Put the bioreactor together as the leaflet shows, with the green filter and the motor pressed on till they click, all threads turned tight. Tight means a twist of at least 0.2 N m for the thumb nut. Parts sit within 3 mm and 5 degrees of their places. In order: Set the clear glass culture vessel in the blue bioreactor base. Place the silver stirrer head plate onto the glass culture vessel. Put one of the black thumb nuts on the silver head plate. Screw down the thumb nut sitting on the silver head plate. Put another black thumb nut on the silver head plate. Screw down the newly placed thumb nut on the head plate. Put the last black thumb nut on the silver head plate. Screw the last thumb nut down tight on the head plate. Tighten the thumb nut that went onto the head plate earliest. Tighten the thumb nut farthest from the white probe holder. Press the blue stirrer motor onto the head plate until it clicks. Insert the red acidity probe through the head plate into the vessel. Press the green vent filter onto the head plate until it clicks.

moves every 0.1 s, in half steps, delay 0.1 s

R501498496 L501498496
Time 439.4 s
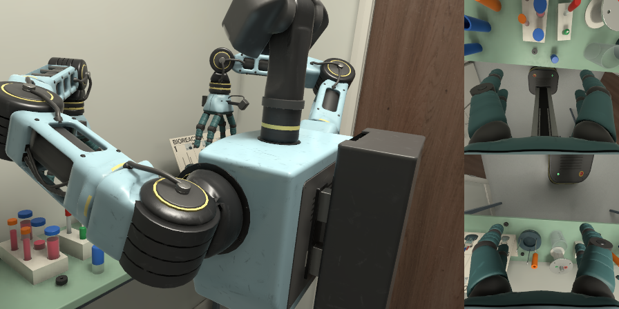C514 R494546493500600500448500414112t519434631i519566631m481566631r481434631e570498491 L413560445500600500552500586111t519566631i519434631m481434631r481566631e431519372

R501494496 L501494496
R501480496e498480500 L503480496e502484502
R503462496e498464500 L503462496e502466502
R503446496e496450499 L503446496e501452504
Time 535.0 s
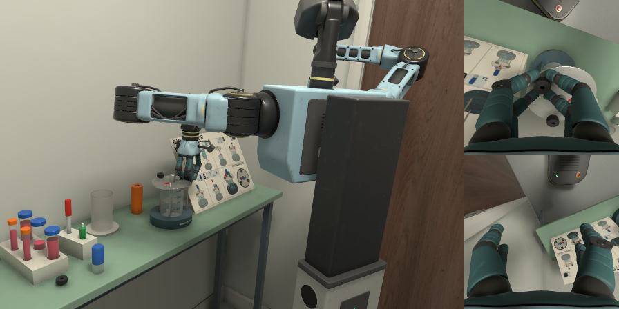C514 R585529592500600500414500449112t519434631i519566631m481566631r481434631e652481554 L470591544500600500467500406009t519513631i519488631m481488631r481512631e440523474

L501500496500492500500i500499500m500499500
L500500498500454500500
L500500498500410500500t500499499e500496502
L500498498500380500500
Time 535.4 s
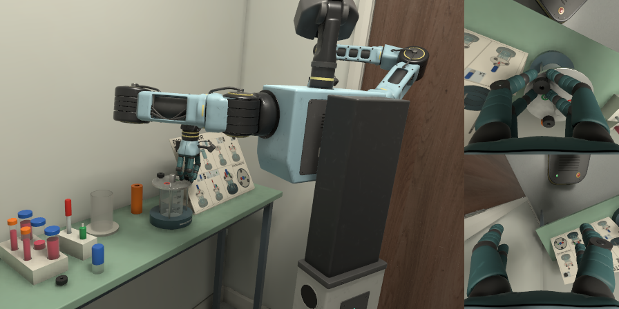C514 R585529592500600500414500449112t519434631i519566631m481566631r481434631e652481554 L470591544500600500483500402011t519514632i519486631m481486631r481514631e440523474

L500498498500370500500
L500500498500368500500
L500500498500368500500
L500500498500368500500e500498502
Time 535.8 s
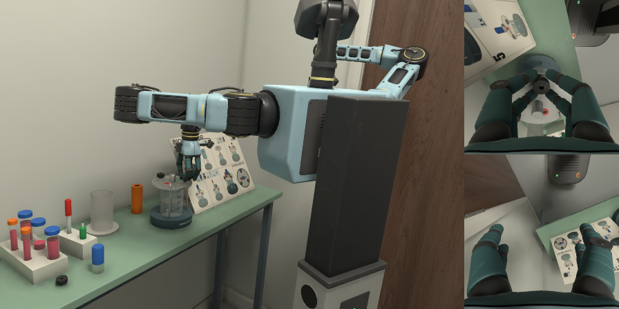C514 R585529592500600500414500449112t519434631i519566631m481566631r481434631e652481554 L470591544500600500559500419010t519513631i519486631m481486631r481514631e441523474

L500498498502368500500
L500498498502366500500
L501498496500366500500
L501500496500368500500
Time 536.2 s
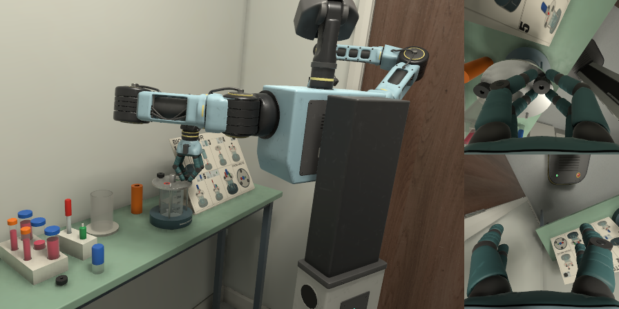C514 R585529592500600500414500449112t519434631i519566631m481566631r481434631e652481554 L470591544500600500599500490010t519513631i519486631m481486631r481514631e440523474

L500500498500368500500
L500500498500368500500e500502500
L500498498500368500500
L500498498500368500500
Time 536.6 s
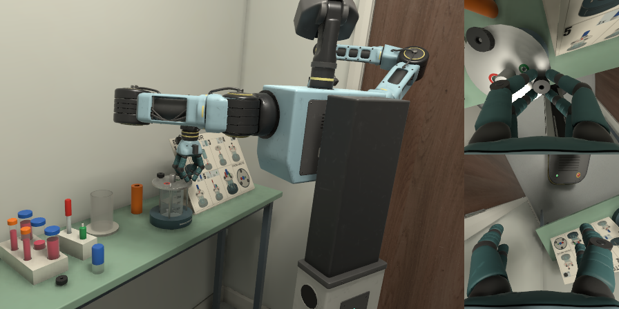C514 R585529592500600500414500449112t519434631i519566631m481566631r481434631e652481554 L470591544500600500574500567010t519513631i519486631m481486631r481514631e440524474

L500500498500366502500
L500500498500366502500e501496506
L502500498500368500500
L502498498500368500500
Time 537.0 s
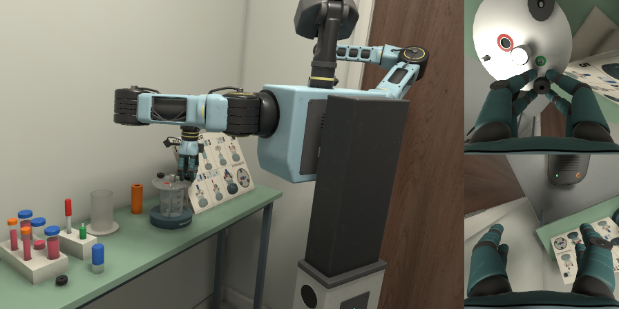C514 R585529592500600500414500449112t519434631i519566631m481566631r481434631e652481554 L470591544500600500500500600010t519513631i519486631m481486631r481514631e440525474

L500498498500368500500
L500498498500368500500
L500500498500368500500
L500500498500366500500
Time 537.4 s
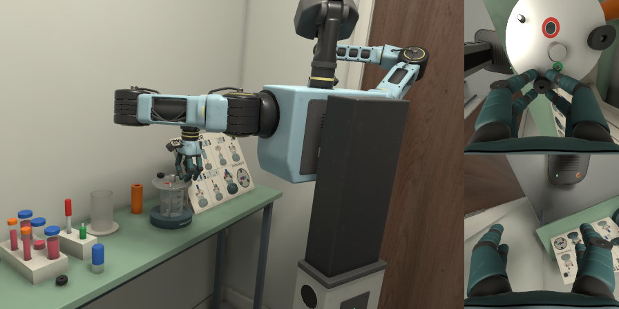C514 R585529592500600500414500449112t519434631i519566631m481566631r481434631e652481554 L470591544500600500426500567010t519513631i519486631m481486631r481514631e440525474

L500500498500366500500e500502500
L500498498500368500500
L500498498500368500500
L501500496500368500500
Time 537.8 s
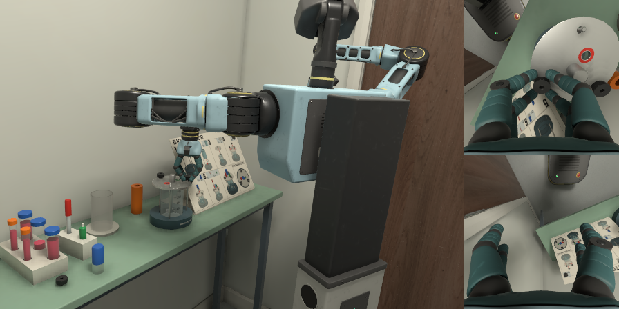C514 R585529592500600500414500449112t519434631i519566631m481566631r481434631e652480554 L470591544500600500400500490010t519513631i519486631m481486631r481514631e440526474

L500500498500382500500t500496500i500505500m500505500r500496500e500496502
L500500498500460500500
L500498498500548500500t500496500i500505500m500505500r500496500
L502498498500608500500t500496500i500505500m500505500r500496500
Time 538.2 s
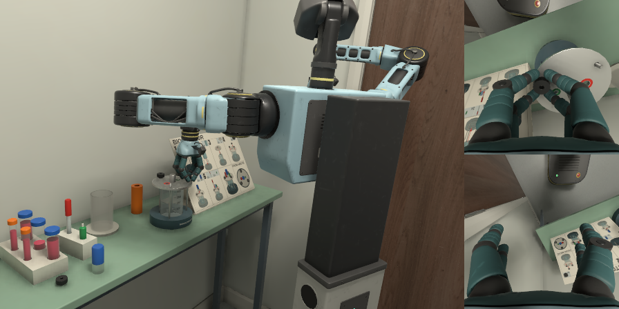C514 R585529592500600500414500449112t519434631i519566631m481566631r481434631e652481554 L470591544500600500418500443003t519510631i519490631m481490631r481511631e440525474

L500498498500628500500t500496500i500505500m500505500r500496500
L500500498500632500500t500496500m500504500r500496500
L501500496500632500500t500499500i500502499m500501500r500499500
L501500496500632500500t500486492i500524486m500522487r500477487e500496500
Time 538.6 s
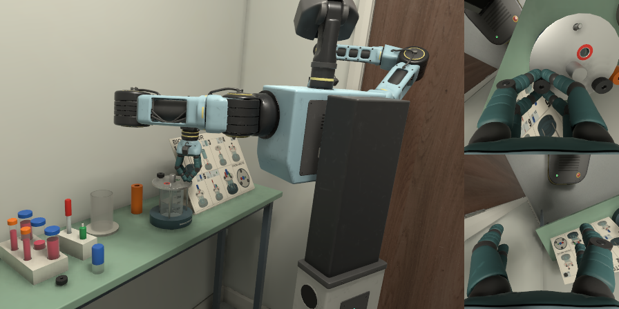C514 R585529592500600500414500449112t519434631i519566631m481566631r481434631e652481554 L470591544500600500402500518000t519506631i519492632m481494631r481508631e440526474

L500500498500634500500t500473481i500541467m500539468r500460468
L500498498500634500500t500466472i500547450m500545451r500454451
L500498498500634500500t499468474i500546451m500544452r500455453
L500498498500632500500r500455453e500496502
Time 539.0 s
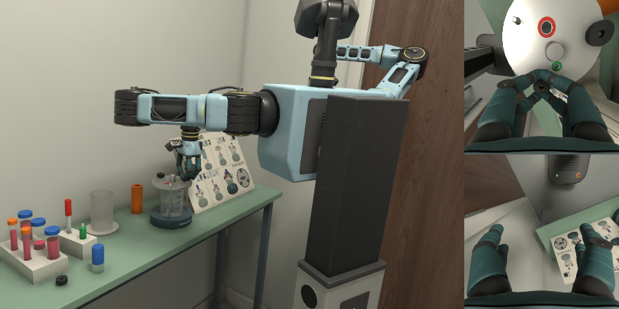C514 R585529592500600500414500449112t519434631i519566631m481566631r481434631e652480554 L470591544500600499447500585000t519503629i519495631m481497630r481506630e441525474

L500498498500632500500
L500498498502632500500
L502498498502634500500t500472478
L503496496500634500500e500490502
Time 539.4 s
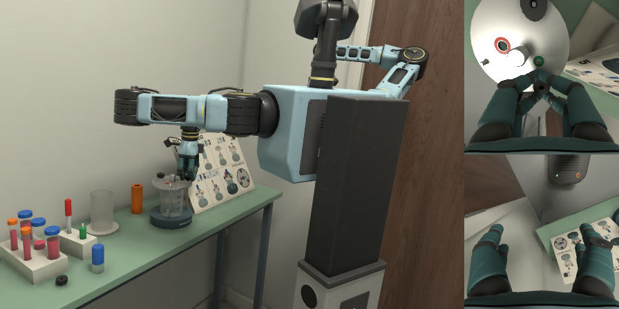C514 R585529592500600500414500449112t519434631i519566631m481566631r481434631e652481554 L470591544500600500527500596000t519500627i519494631m481497630r481506630e441525474

L501496496500632500500
L500498498500632500500i500547450
L500498498500632500500
L500498498500634500500i500547449
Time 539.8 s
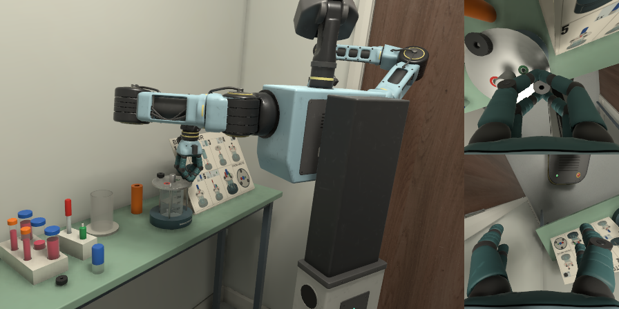C514 R585529592500600500414500449112t519434631i519566631m481566631r481434631e652481554 L470591544500600500590500544000t519500627i519494632m481497630r481506630e440524474

L500498498500634500500
L500498498500632498500
L500498498500632498500e500492502
L502498498500632500500
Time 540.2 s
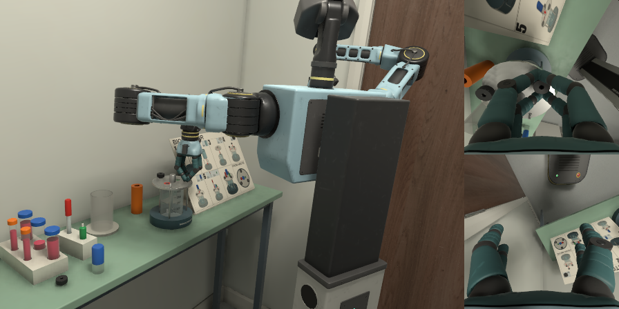C514 R585529592500600500414500449112t519434631i519566631m481566631r481434631e652481554 L470591544500600500593500463000t519500627i519493632m481497630r481506630e440524474

L502498498500634500500
L502498498500634500500
L500498498500634500500i500547450m500543454r500455454
L500498498500632500500t499481487i500540466m500535469r500463469
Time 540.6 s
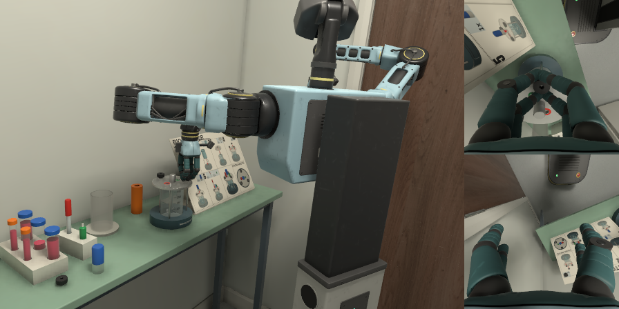C514 R585529592500600500414500449112t519434631i519566631m481566631r481434631e652481554 L470591544500600500535500406000t519500627i519493632m481497630r481506630e440523474

L502498498500624500500t500498499i500517489m500512491r500485491e501494506
L502498498500586500500t500511504i500496498m500492500r500505500
L500498498500544500500t500512504i500494499m500490501r500507501
Lt499511504i500492501
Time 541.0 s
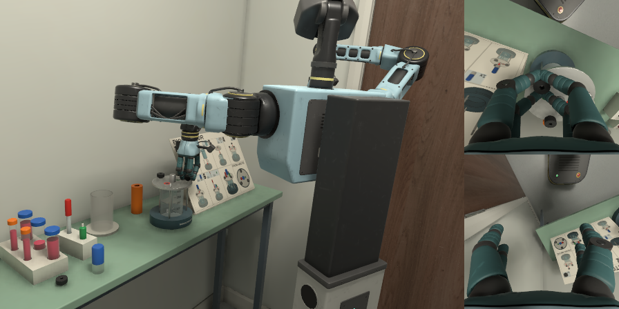C514 R585529592500600500414500449112t519434631i519566631m481566631r481434631e652481554 L470591544500600500469500405000t519506629i519494630m481493630r481508630e440523474

L501498496t499506501i500494501m500494501
Lt500502500r500502500
L500498498500490500500i500499500m500499500
L500500498500452500500
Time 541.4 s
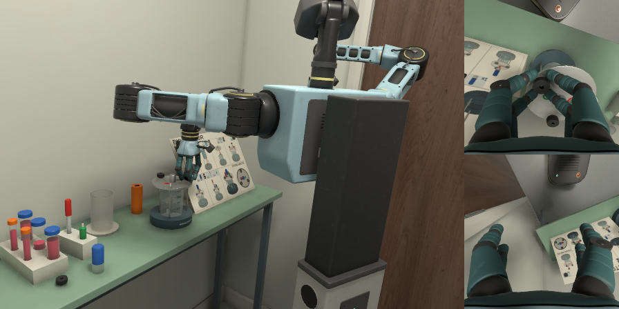C514 R585529592500600500414500449112t519434631i519566631m481566631r481434631e652481554 L470591544500600500466500406011t518514631i519486631m481486631r481513631e440522474

L500500498500410500500
L500500498500380500500
L500498498500370500500
L500498498500368500500e500496502
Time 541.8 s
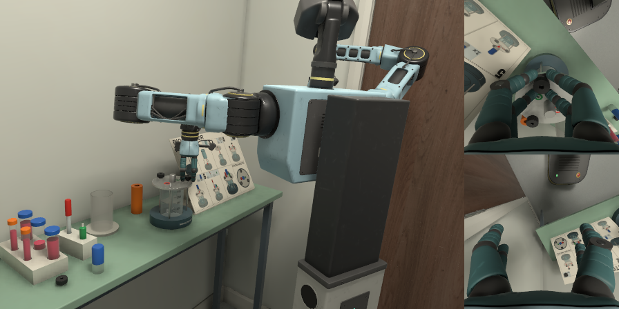C514 R585529592500600500414500449112t519434631i519566631m481566631r481434631e652481554 L470591544500600500521500402011t519514631i519486631m481486631r481513631e440523474

L500498498500368500500
L502500498500368500500
L503500496500368500500
L501500496500368500500
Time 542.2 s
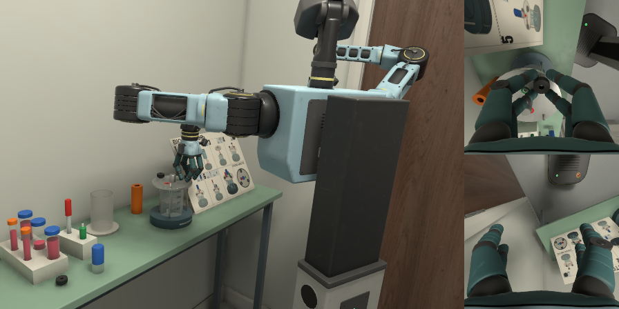C514 R585529592500600500414500449112t519434631i519566631m481566631r481434631e652481554 L470591544500600500587500450011t519514631i519486631m481486631r481513631e440523474

L500498498500366502500
L500498498500366502500
L500498498502368500500e501498504
L500500498502368500500
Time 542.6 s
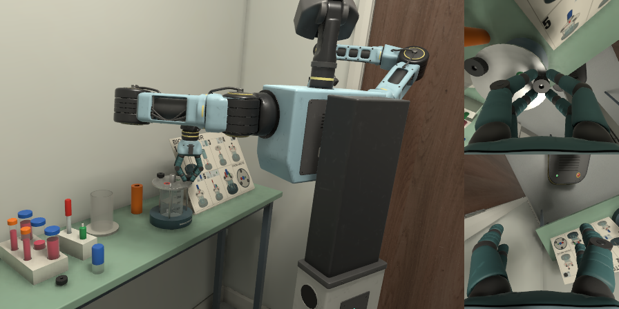C514 R585529592500600500414500449112t519434631i519566631m481566631r481434631e652481554 L470591544500600499595500531011t519514631i519486631m481486631r481513631e441524474

L500500498500368500500
L500500498500368500500
L500498498500368500500
L500498498500366500500
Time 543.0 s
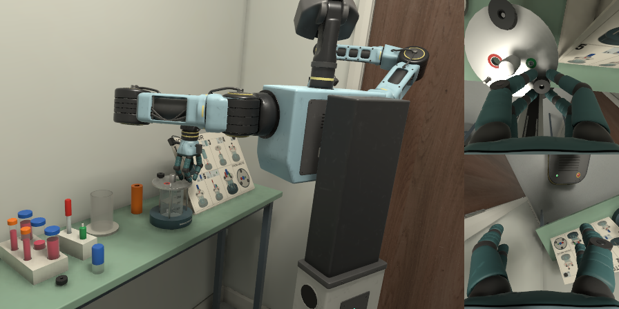C514 R585529592500600500414500449112t519434631i519566631m481566631r481434631e652481554 L470591544500600500541500591011t519514631i519486631m481486631r481513631e440524474

L500500498500366500500e500496502
L500500498500366500500
L502498498500368500500
L502498498500368500500
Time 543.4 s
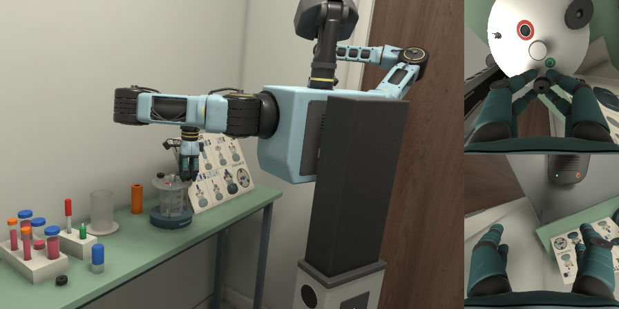C514 R585529592500600500414500449112t519434631i519566631m481566631r481434631e652481554 L470591544500600500459500591011t519514631i519486631m481486631r481513631e440524474

L500500498500368500500
L500500498500368500500
L500500498500368500500
L500498498500368500500
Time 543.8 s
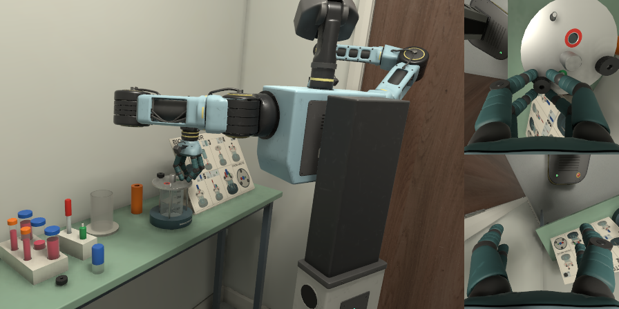C514 R585529592500600500414500449112t519434631i519566631m481566631r481434631e652481554 L470591544500600500405500531011t519514631i519486631m481486631r481513631e440525473

L501498496500368500500e500498500
L501500496500366500500
L500500498500382500500t500495500i500505500m500505500r500495500
L500500498500460500500
